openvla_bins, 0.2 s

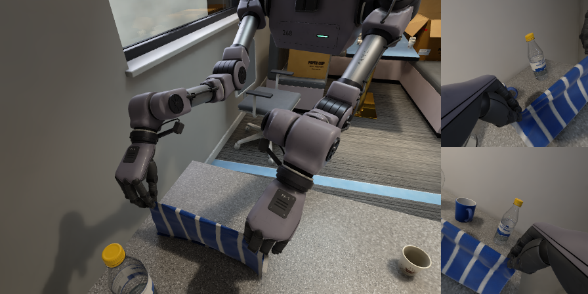R -164 129 555, 18 90 41, -36 44 -82, 0, tips 15 40 125, 21 53 126, 5 51 126, -11 47 122, -28 48 109. L 67 181 464, -12 76 64, 57 -47 67, 0, tips 15 -40 125, 21 -52 126, 5 -51 126, -11 -47 122, -28 -49 110. Base. Camera 561, -6 -80 -60

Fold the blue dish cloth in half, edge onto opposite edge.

130 129 134 128 128 128 1 128 128 128 128 128 128 128 128 128 128 128 128 128 128 128 129 130 133 128 128 128 0 128 128 128 128 128 128 128 128 128 128 128 128 128 128 128 128 128 128
